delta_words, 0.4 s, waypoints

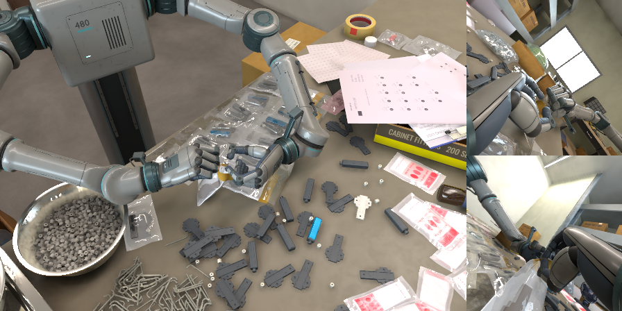R -61 687 584, 81 57 16, 56 -82 12, 0, tips 17 40 104, 20 51 102, 7 32 70, -8 29 64, -17 31 56. L -52 669 580, -99 -8 7, 7 -1 100, 6, tips 18 -30 104, 18 -66 105, 6 -36 84, -9 -31 76, -18 -31 68. Camera 1562, -4 74 67, 100 5 0

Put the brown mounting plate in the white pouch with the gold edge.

R right 0t503513492i503490492m500500500r499500498l500500501 L right 26 up 30 near 1t500500500i500500501m500500502r500500502l500499502
